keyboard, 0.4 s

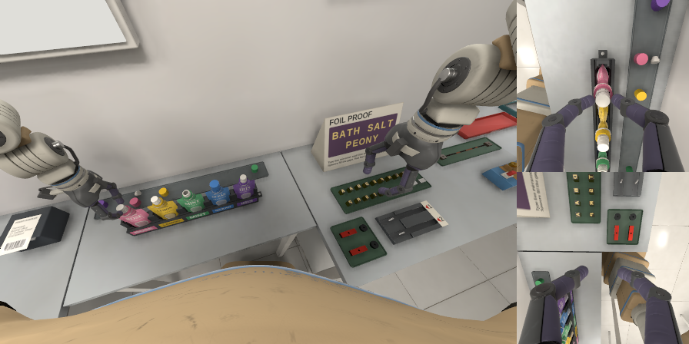R 278 343 219, 0 100 0, 26 0 -96, 41, tips 0 -29 146, 0 28 147. L -412 477 206, 0 100 0, -33 0 94, 23, tips 0 20 146, 0 -19 147. Base. Head 0 55. Camera 643, 0 82 57, 100 0 0

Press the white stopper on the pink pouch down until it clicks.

L> r11 z3
